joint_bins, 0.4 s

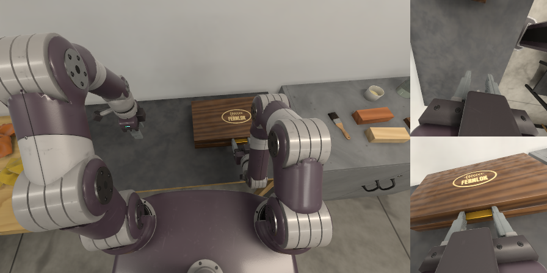R joints -3 54 54 103 -2 -95 -1, 421 -162 66, 89 9 -44, 9 -100 -1, 60. L joints 10 6 35 106 0 32 -93, 383 244 225, 1 0 -100, -99 -11 -1, 36. Torso joints 840. Base. Head 0 60. Camera 8 0 839, 50 0 -87, 0 -100 0

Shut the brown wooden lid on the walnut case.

128 131 128 125 128 128 128 149 128 128 128 128 128 128 128 96 128 128 128 128 128 128
